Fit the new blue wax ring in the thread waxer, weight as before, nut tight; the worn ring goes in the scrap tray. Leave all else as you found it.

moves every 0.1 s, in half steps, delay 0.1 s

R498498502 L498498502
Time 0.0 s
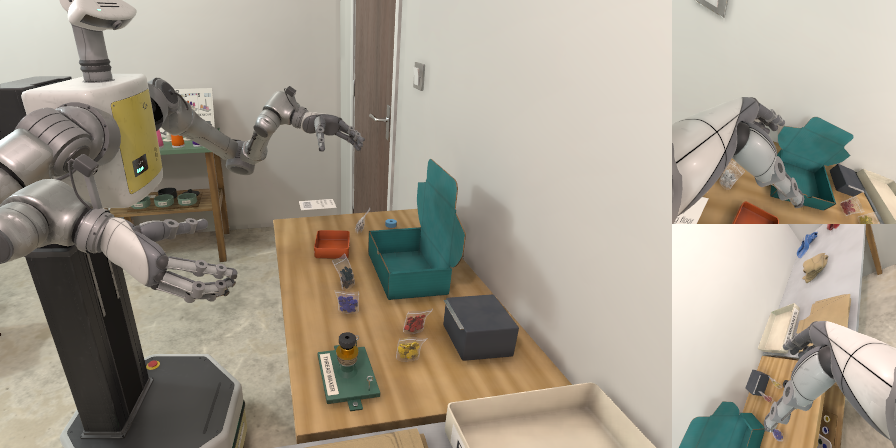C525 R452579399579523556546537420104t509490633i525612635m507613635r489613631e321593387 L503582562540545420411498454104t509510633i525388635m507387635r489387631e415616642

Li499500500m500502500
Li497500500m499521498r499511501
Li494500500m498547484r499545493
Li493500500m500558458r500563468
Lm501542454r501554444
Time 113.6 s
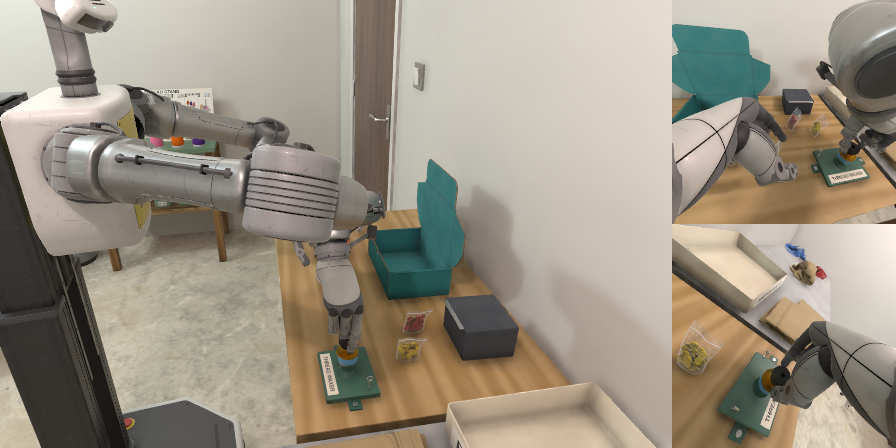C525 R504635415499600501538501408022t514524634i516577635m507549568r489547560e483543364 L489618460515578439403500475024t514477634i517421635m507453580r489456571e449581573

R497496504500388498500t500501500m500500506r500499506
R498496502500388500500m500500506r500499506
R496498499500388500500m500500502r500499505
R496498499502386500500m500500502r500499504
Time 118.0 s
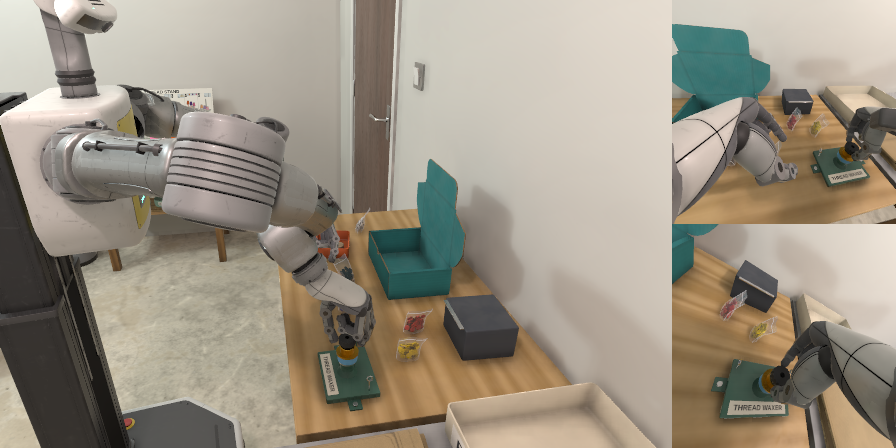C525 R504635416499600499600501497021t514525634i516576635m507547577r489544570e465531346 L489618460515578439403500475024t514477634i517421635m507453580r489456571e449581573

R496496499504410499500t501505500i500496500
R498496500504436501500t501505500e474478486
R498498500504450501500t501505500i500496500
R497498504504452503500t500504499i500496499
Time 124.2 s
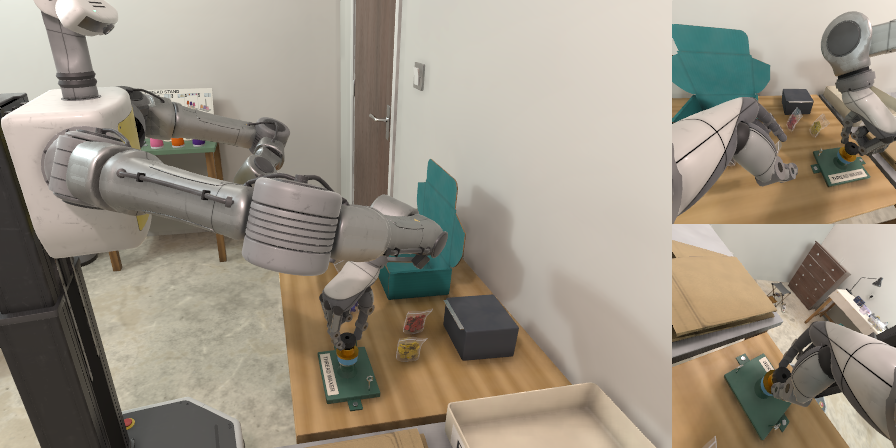C525 R504635415500600500419500442016t515528634i518572635m507549567r489547560e485554366 L489618460516578439403500475024t514477634i517421635m507453580r489456571e449581573

R497476504i500500499
R498458498t500497500i501502500
R495446491501502494500t499492500i500508500m500499504r500498504
R491444482500502488500i499510501m500498507r500497507
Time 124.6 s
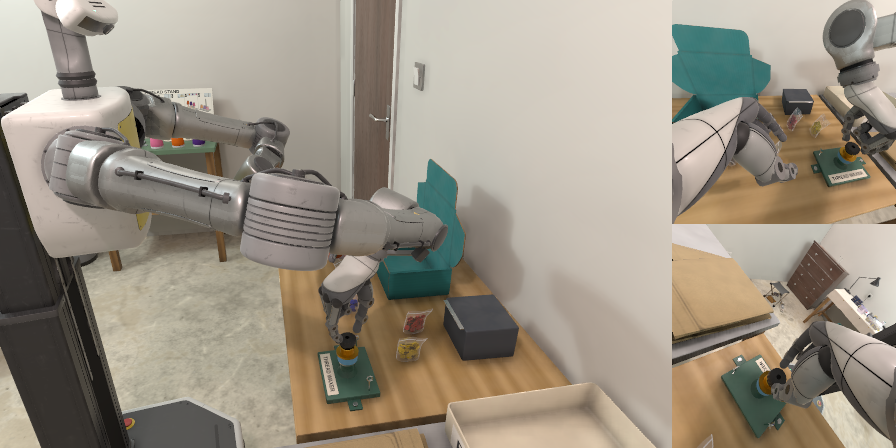C525 R504629415501600500418501442018t515527634i518573635m507548568r489547560e483550364 L489618461516578439403500475024t514477634i517421635m507453580r489456571e450581573

R486450473497500479500i498507500m500499509r500497507
R485456467497500471500i499502500r500499506
R482458463497500467500m499500505r500500504
R482460461500500465500m499500504r500500503
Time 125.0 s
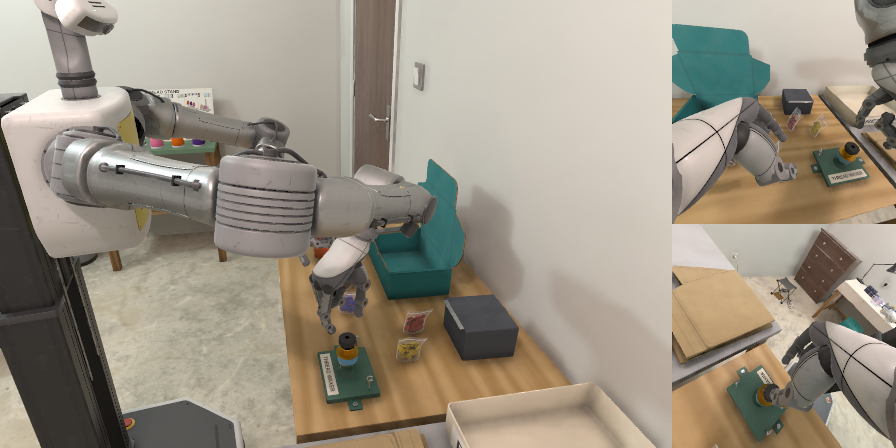C525 R502619408518598499419515443028t514520634i517582635m507547577r489543569e475541354 L489618460515578439403500475024t514477634i517421635m507453580r489456571e450581573

R482462459500500465500
R484464461497500467500
R485468465497502471500
R486472471498502477500e463470476
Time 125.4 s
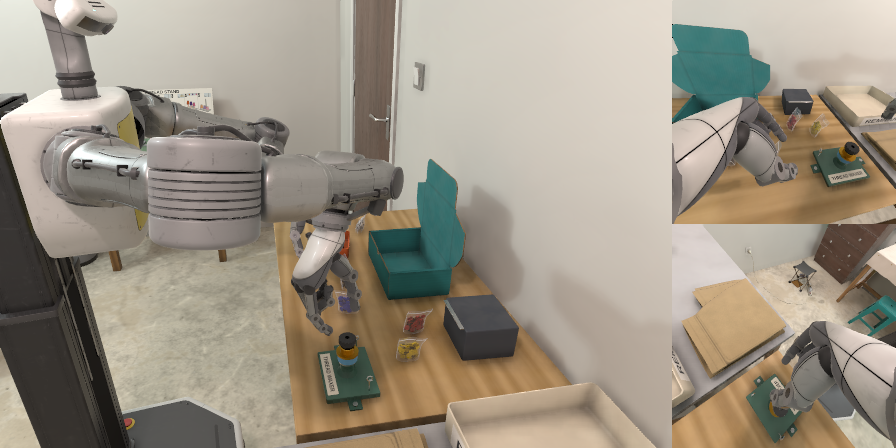C525 R500611400543590498426534442028t514520634i517581635m506547580r489543571e463534345 L489618460515578439403500475024t514477634i517421635m507453580r489456571e449581573

R491480480498500486500e475482482
R494488489499500492500e485492490
R495496495499500496500
hold
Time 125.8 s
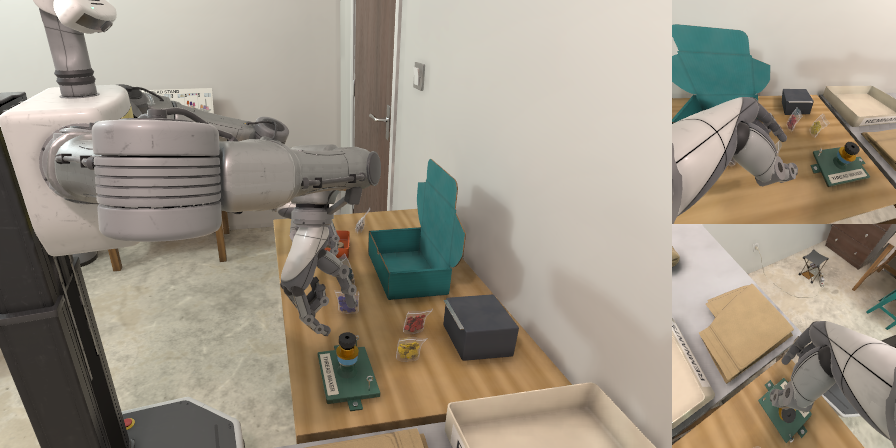C525 R499608395552585498429541442028t514520634i517581635m506547580r489543571e459531342 L489618460515578439403500475024t514477634i517421635m507453580r489456571e449581573

R498496502500500500500
hold
R498498502
hold
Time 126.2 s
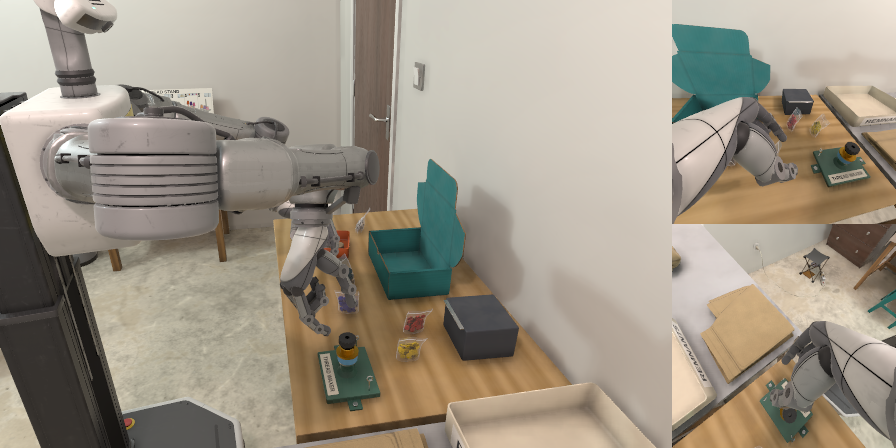C525 R499607395552585498430541442028t514520634i517581635m506547580r489543571e459531342 L489618460516578439403500475024t514477634i517421635m507453580r489456571e449581573

hold
hold
hold
hold
